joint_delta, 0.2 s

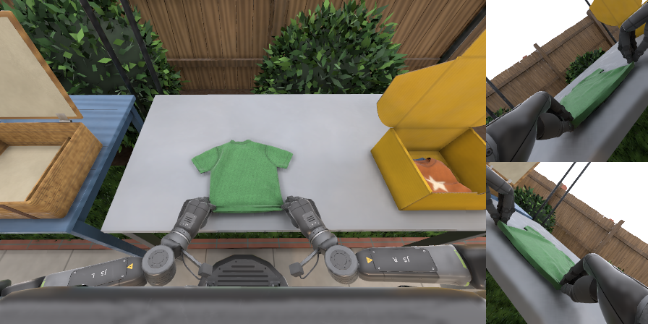R joints 33 59 -103 126 -58 -60 108, 304 -141 25, 51 21 -83, 77 32 56, 0, tips 13 45 124, 21 53 126, 3 52 126, -13 47 122, -28 49 109. L joints 6 52 -72 126 -56 -50 91, 302 107 24, 52 -20 -83, -77 31 -56, 0, tips 15 -43 125, 23 -54 127, 2 -50 126, -12 -47 122, -28 -49 109. Torso joints 331. Base. Head 0 54. Camera 70 0 631, 57 0 -82, 0 -100 0

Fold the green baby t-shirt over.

R517501503521576509454500t503508495i500496497m501502498r499510501l499507501 L521499496522590484437500t502487494i498506497m501497498r500493500l499493501 B500500500 E500499
